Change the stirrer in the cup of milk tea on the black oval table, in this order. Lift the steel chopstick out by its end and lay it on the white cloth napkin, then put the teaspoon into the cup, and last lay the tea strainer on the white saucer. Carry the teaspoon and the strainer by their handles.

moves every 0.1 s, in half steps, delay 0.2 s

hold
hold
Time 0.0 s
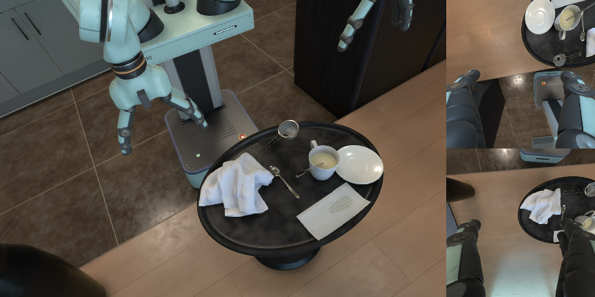C551 R448616357500600500593500537152t500408677i515590678m485590678e398520426 L584619431500600500407500463152t500592677i515409678m485409678e545514502

hold
hold
hold
hold
hold
hold
hold
L500500500
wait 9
R500506500 L500504500
R500518500e500518500 L500518500e500518500
R500536500e500536500 L500536500e500536500
R500548500e500546500 L500548500e500546500
R500546500e500544500 L500546500e500544500
R500538500e500542500 L498540501e498542501
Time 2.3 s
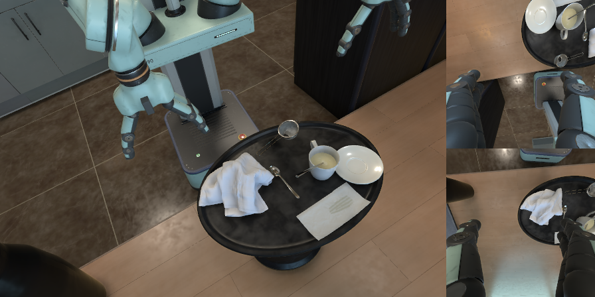C551 R448624357500600500593500537152t500408677i515590678m485590678e399526426 L584627431500600500407500463152t500592677i515409678m485409678e545520502

R500524500e499532503 L498526501e499532503
L500508500
hold
hold
hold
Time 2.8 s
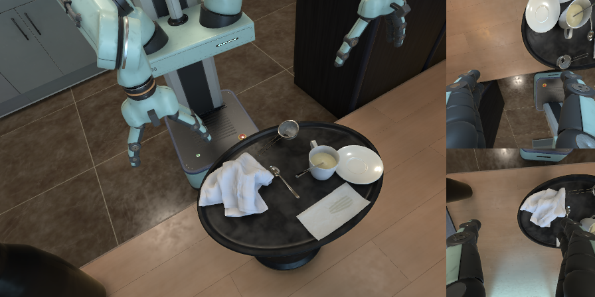C551 R448628357500600500593500537152t500408677i515590678m485590678e398533426 L584631431500600500407500463152t500592677i515409678m485409678e545526502

L500502500
Rt500501500i500499500m500499500
R509502501t500505500i500495500m500495500
R522508501498504501500t500508500i500492500m500492500
R546514502492508501500t500510500i500490500m500490500
R567518504487514501500t500510500i500490500m500490500
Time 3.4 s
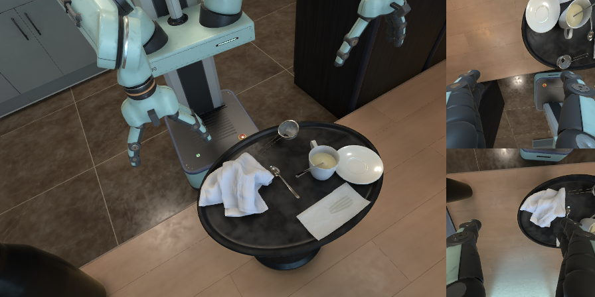C551 R449629357500600500593500537152t500412677i515587679m485587679e400533426 L584632431500600500407500463152t500592677i515409678m485409678e545526502

R581522507482520499500t500509500i500490500m500490500
R587524507476524499500t500507499i500490499m500490499
R591524509473528498500t500506499i500490499m500490499
R591522509471532497500t500506500i500490500m500490500
R589524510467534494500t500507500i500490500m500490500
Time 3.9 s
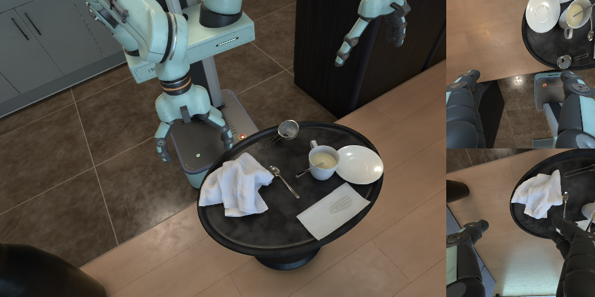C551 R468634358498599485598505520122t500426677i515570678m485570678e414534429 L584632431500600500407500463152t500592677i515409678m485409678e545526502

R586524509466534492500t500508500i500489500m500489500
R587522511466532491500t500508500i500488500m500488500
R586524509465532489500t500508500i500488500m500488500
R586524509466532486500t500508500i500488497m500488497
R588524508465530484500t500509500i500488491m500488491
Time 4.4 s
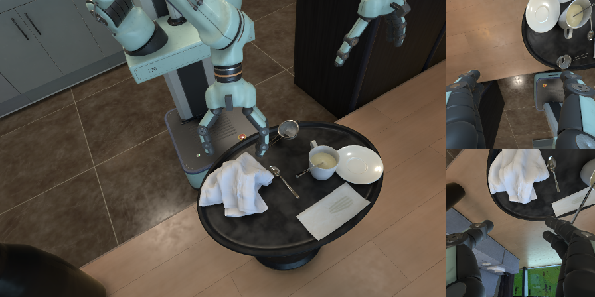C551 R493641360495590456599498486092t500438677i515552678m485552678e437537441 L584632431500600500407500463152t500592677i515409678m485409678e545526502

R589526506467528484500t500509500i500489487m500489487
R590528503468524485500t500509500i500490485m500490485
R587530500472522486500t500510495i500490490m500490490
R582532498475518487500t500510490i500490495m500490495
R566532492483512490500t500511486i500491499m500491499
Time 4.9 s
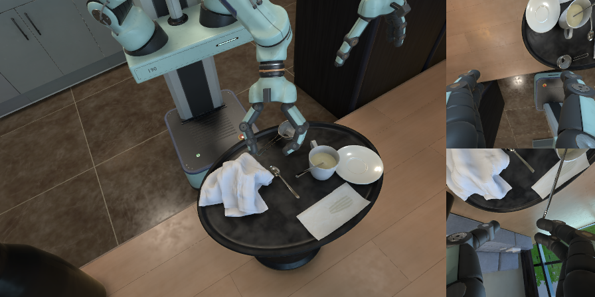C551 R514647361493577437592481467063t500449677i515535663m485535663e461552455 L584632431500600500407500463152t500592677i515409678m485409678e545526502

R547530489488506492500t500510487i500495500m500495500
R527520486491504495500t500510491i500496500m500496500
R511514489t500508496
Rt500507499
Rt500506500
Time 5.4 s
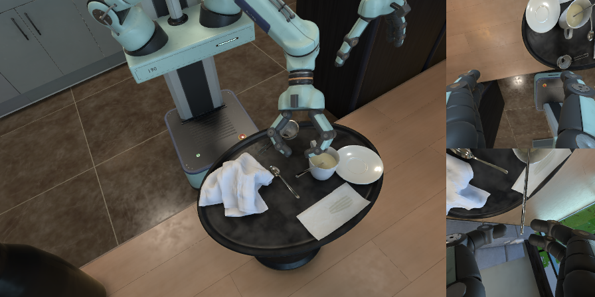C551 R527654358492569428587470461036t500467659i515525660m485525660e470567457 L584632431500600500407500463152t500592677i515409678m485409678e545526502

R500500500
hold
hold
R498508490t500502500i500497500m500497500
R499514481t500504500i500495500m500495500
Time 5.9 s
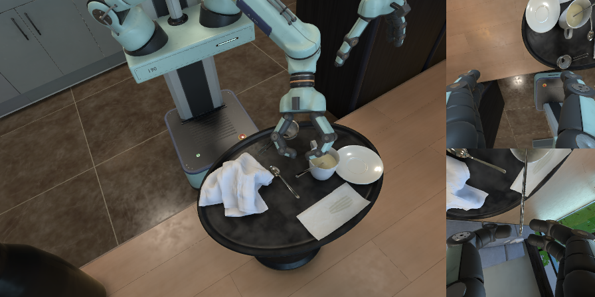C551 R528655358492569428587470462028t500474659i515524660m485524660e470567457 L584632431500600500407500463152t500592677i515409678m485409678e545526502

R499522472498498501500i500495500m500495500
R498526470t500504500i500495500m500495500
R500524474t500503500i500495500m500495500
R498520479t500503500i500495500m500495500
R498512486t500504500i500495500m500495500
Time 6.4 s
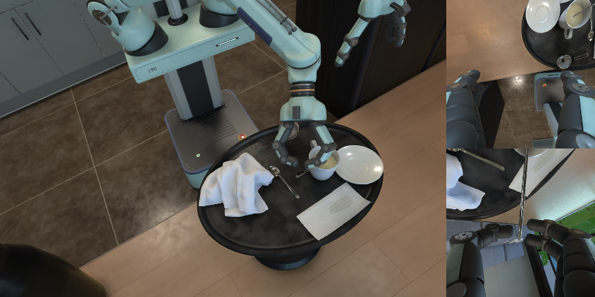C551 R527659352493569428588470462018t500478659i515519660m485519660e470574452 L584632431500600500407500463152t500592677i515409678m485409678e545526502

R499506492t500504500i500495500m500495500
Rt500504500i500495500m500495500
Rt500504500i500495500m500495500
R500500500t500505500i500495500m500495500
Rt500505500i500499500m500496500
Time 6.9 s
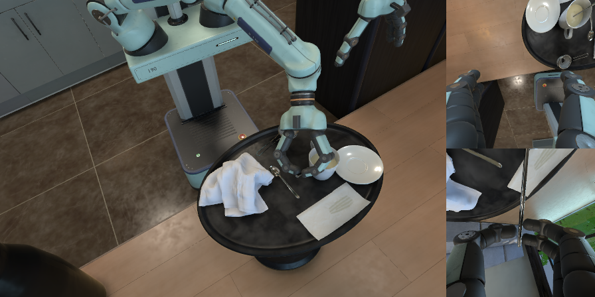C551 R527662349493569428588470463004t500484659i515511660m485511660e470576451 L584632431500600500407500463152t500592677i515409678m485409678e545526502

Rt500501498i500499499m500499499
Rt500503496i500497497m500498497
Rt500505495i500494496m500496496
R499496498i500495497
R497492497i500495498m500495498
